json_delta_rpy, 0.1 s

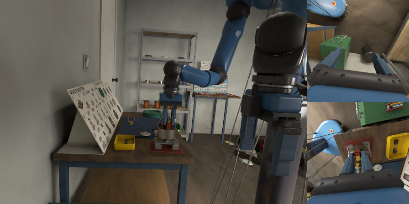R 453 46 134, 0 -1 -100, 100 -2 0, 24. L 345 510 201, 0 0 -100, 0 100 0, 94. Base. Camera 589 849 350, -8 -98 -16, -100 7 6

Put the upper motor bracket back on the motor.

{"right": {"position": {"x": 0.0, "y": 0.1, "z": 5.0}}}
